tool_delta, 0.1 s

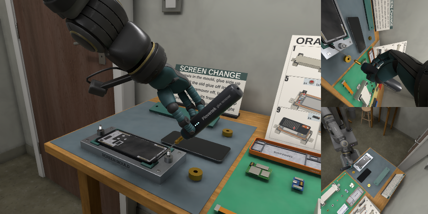R 61 159 354, 49 80 -34, 56 0 83, 21, tips 11 21 104, 20 54 105, 5 55 105. Base. Camera 286, 1 34 94, 100 -2 0

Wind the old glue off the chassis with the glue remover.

R500502499500500500485t501516496i499493498m500492497 B500500500
